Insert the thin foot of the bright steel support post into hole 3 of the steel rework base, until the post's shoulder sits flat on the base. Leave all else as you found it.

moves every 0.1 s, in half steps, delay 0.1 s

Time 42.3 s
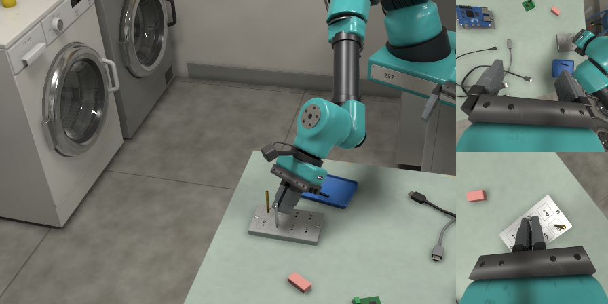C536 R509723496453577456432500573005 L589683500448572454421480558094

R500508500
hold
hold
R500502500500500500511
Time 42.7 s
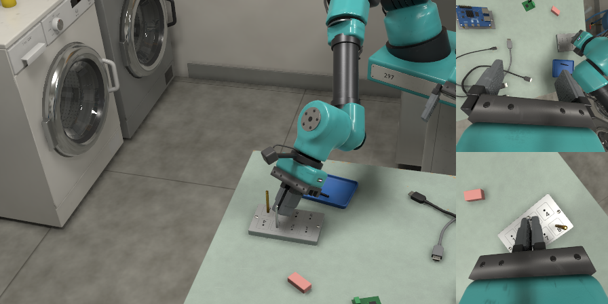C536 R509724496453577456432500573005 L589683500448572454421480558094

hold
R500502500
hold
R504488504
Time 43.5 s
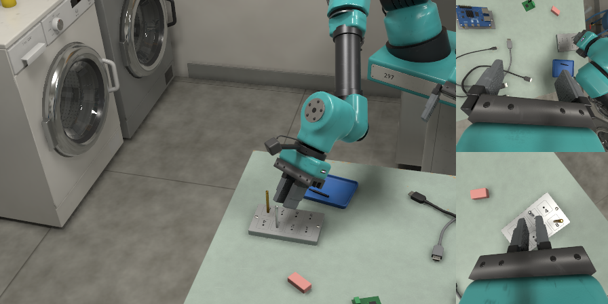C536 R511718498453577456432500573016 L589683500448572454421480558094

R540414534
R537420534500500500534
R531434531
R522458521
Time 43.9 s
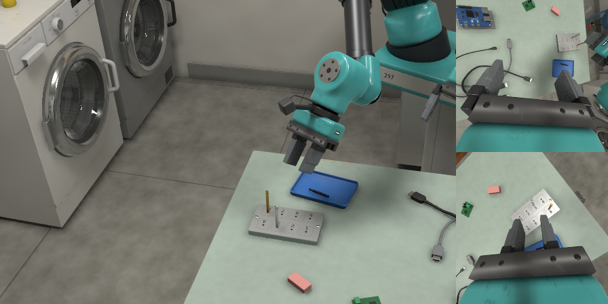C536 R519700505453576456432500573035 L589683500448572454421480558094

R511480509
hold
hold
hold
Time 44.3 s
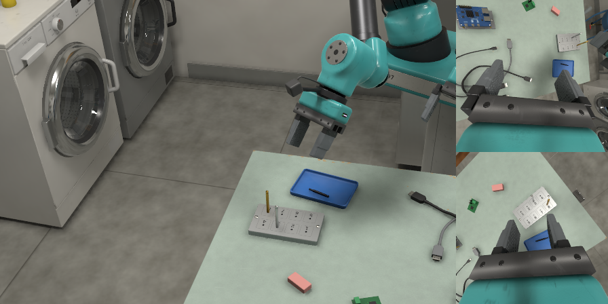C536 R522694508453576456432500573051 L589683500448572454421480558094

hold
hold
hold
hold
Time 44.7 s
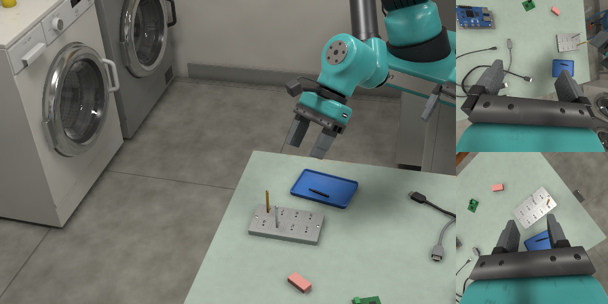C536 R522694508453576456432500573051 L589683500448572454421480558094

hold
hold
hold
hold
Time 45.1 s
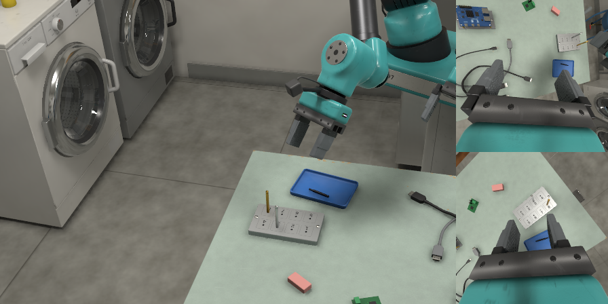C536 R522694508453576456432500573051 L589683500448572454421480558094

done
